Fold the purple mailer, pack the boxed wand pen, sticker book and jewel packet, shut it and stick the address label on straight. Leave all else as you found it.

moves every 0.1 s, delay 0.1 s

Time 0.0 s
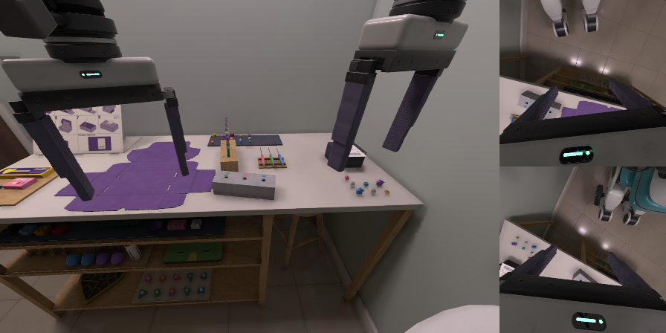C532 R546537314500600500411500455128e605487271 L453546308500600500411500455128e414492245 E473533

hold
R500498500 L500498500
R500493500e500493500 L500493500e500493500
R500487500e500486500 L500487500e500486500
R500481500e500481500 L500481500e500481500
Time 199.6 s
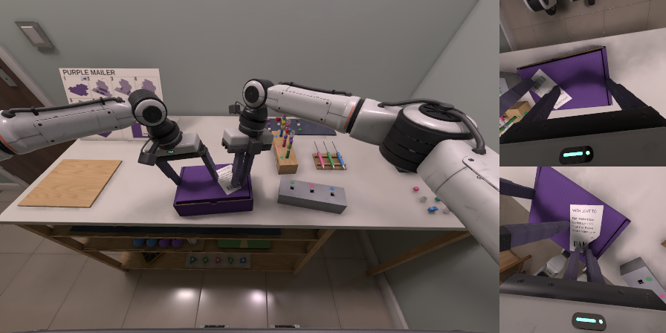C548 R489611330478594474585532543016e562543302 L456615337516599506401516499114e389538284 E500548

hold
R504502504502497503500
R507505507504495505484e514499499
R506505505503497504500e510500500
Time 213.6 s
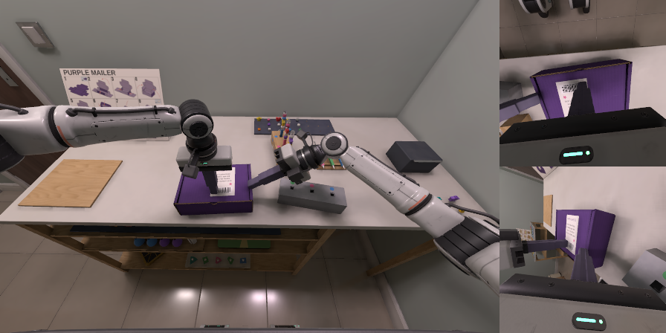C548 R498615333419558496558581503000e597581275 L471618329498600504400499494000e407538296 E500548

L528505500
L527505501
L525505501
L518505501
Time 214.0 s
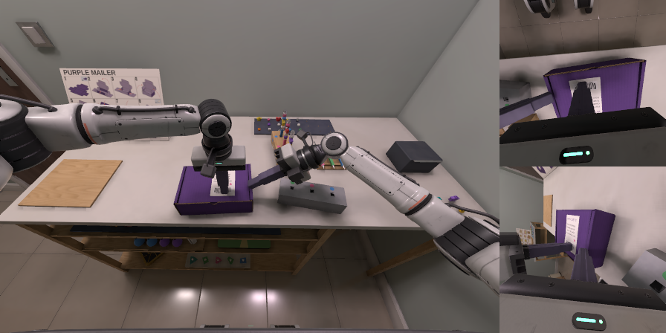C548 R498615333419558496558581503000e597581276 L480618330498600504400498495000e415539299 E500548

L510504500
L503499501
L497493504e493494498
L481490513e484490495
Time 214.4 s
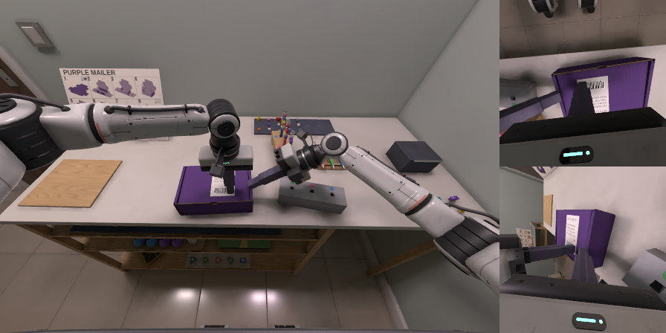C548 R497615333419558496558581503000e596581275 L483617329499600504400499495000e414538298 E500548

L468493521
L469501521
L477506515
L488509508
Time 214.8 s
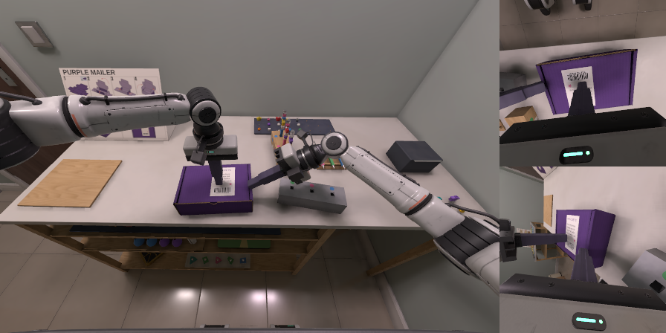C548 R498615333419558496558581503000e597581275 L471615337500600504400500495000e407537296 E500548

L497510503
L509507501
L519504501
L526505501
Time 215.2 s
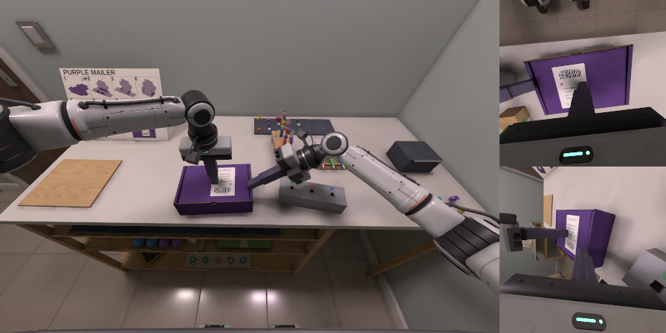C548 R498615333419558496558581503000e597581276 L471617339499600504400499495000e410538297 E500548

L528505501
L528505501
L525505501
L518505500
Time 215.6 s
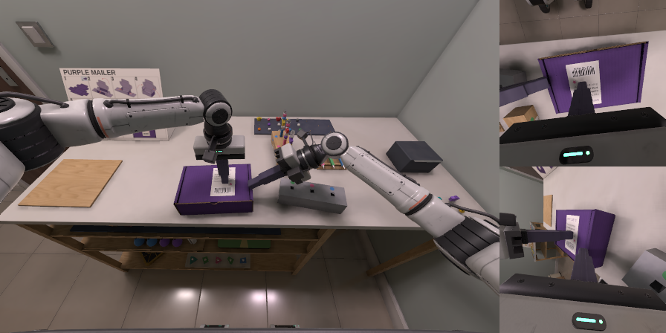C548 R498615333419558496558581503000e597581276 L480617339498600504400498495000e418539300 E500548

L510504500
L504498500
L498493503e493493498
L481490513e486492496
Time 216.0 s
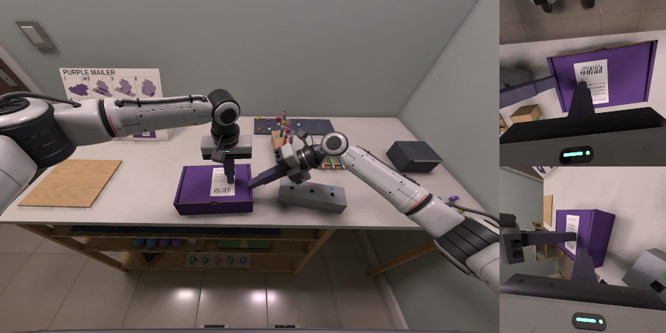C548 R497615333419558496558581503000e596581275 L482617339499600504400499495000e418538299 E500548

L468493521e481495494
L468501520
L477507515
L488510508
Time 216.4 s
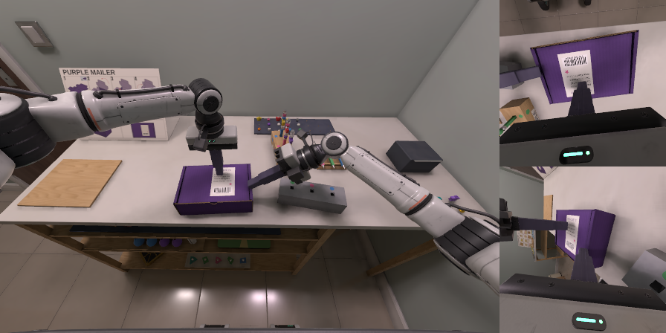C548 R498615333419558496558581503000e597580275 L471615346500600504400500495000e412537298 E500548

L497510503
L509507501
L520504502
L527504502
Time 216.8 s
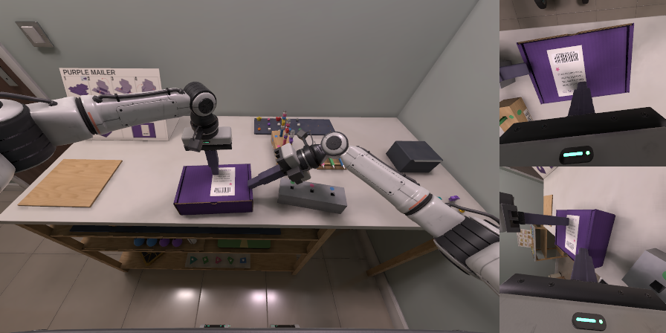C548 R498615333419558496558581503000e597581276 L470617348499600504400499495000e415539299 E500548

L528504501
L526504501
L524504501
L518504500
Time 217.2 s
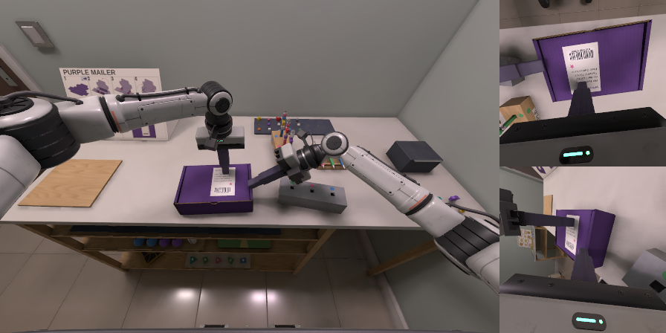C548 R498615333419558496558581503000e597580276 L479617349499600504400499495000e423540301 E500548

L509503499
L503496499e499494500
L499487499
L491476498
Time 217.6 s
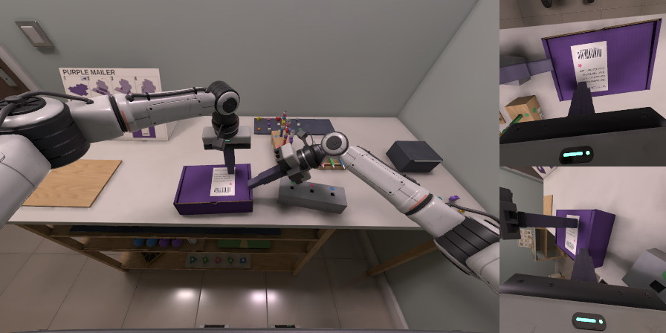C548 R497615333419558496558581503000e596580275 L482616348499600504400499495000e423537301 E500548

L487473495
L491482497
L497494499
hold
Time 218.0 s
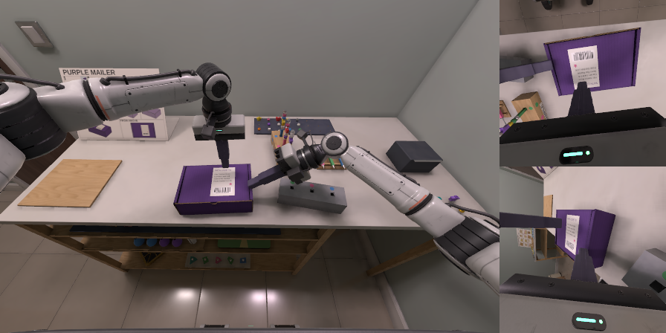C548 R498615333419558496558581503000e597581275 L478607347500600504400500495000e418534300 E500548

hold
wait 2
L500502501
hold
hold
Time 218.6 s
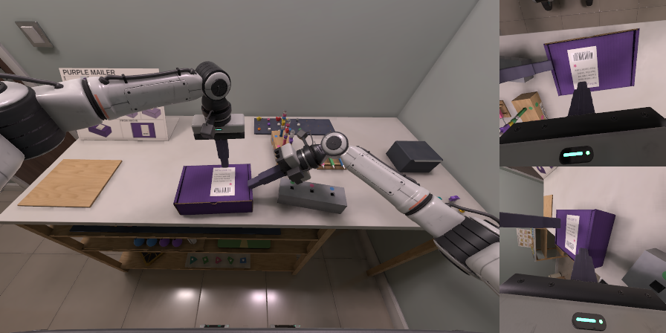C548 R498615333419558496558581503000e596581275 L478607347499600504400500495000e418534300 E500548

hold
R500495500 L481497495501500498540
R500483500 L462492489502500497540
R501473498 L454489485502499496540e446493477
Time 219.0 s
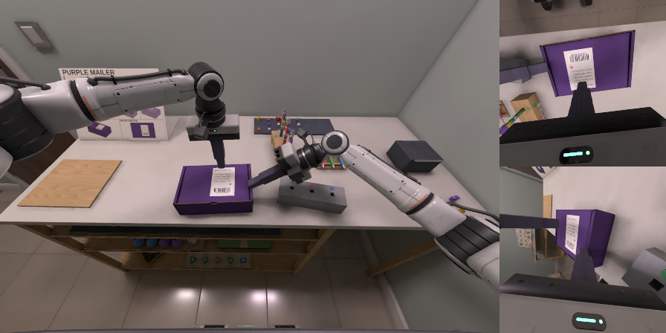C548 R498612333419559496559581502000e597579276 L470605344502600506400502495000e408533296 E500548

R506471494500500499540 L455489484502499496540e450493474
R512475491500500500540 L456490485502500496540
R515479487500500500540 L456490485502500497537
R517481485500499500540 L456489485502500497500
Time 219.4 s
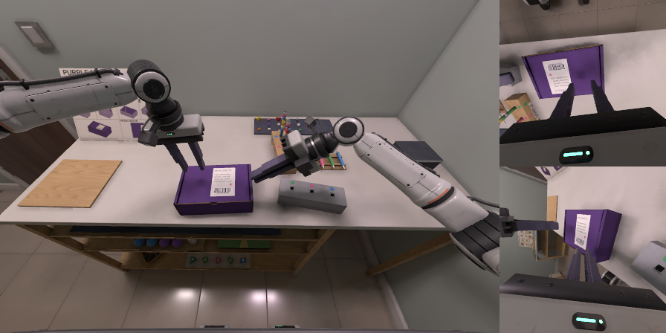C548 R502601329420560497560580502032e603575274 L451601338508599510401508494060e388532283 E500548

R517482485500499500529 L456490485501500497500
R517482485 L456490486501500496500
R518482485 L455491486502500496500
R518482485e519488488 L455490485502500497500
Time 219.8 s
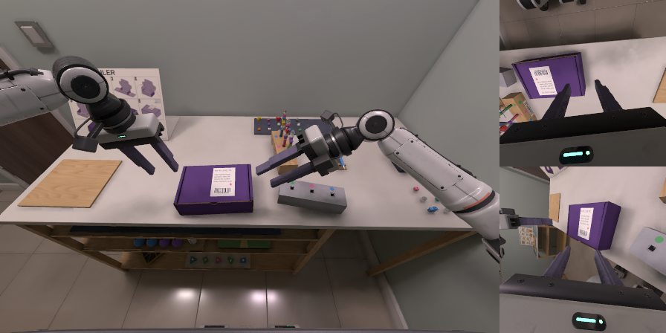C548 R510593323420560496560580503061e611572269 L431596331514598513401514495060e373533266 E500548

R516483486 L459491486502500497500
R509490492 L475494492
R503497497 L492499497
hold
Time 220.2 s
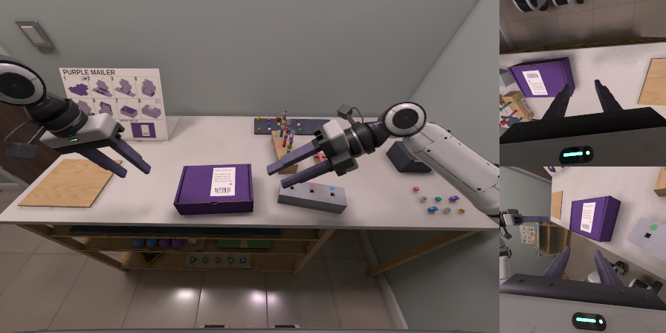C548 R514588319420560496560580503061e615568266 L420593328517597516402518495060e367533255 E500548

hold
L500500500
hold
L500499500
hold
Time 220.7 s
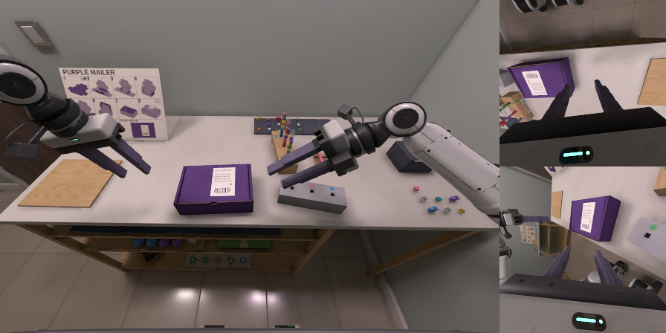C548 R514588319420560496560580503061e615568266 L420593327516598515402517495060e367533255 E500548

hold
hold
hold
hold
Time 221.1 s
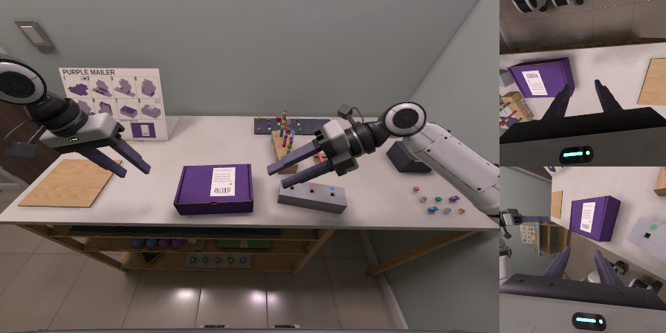C548 R514588319420560496560580503061e615568266 L420593327516598515402517495060e367533255 E500548

hold
hold
hold
hold
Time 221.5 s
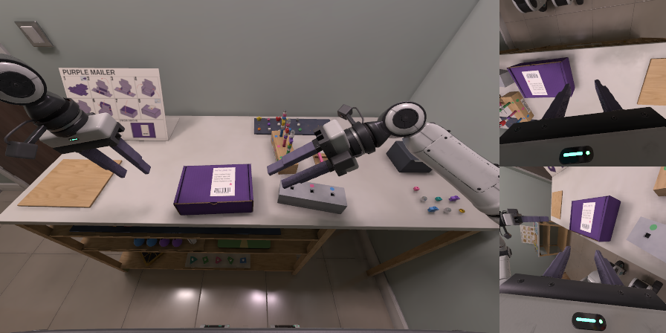C548 R514588319420560496560580503061e615568266 L420593327516598515402517495060e367533255 E500548

done
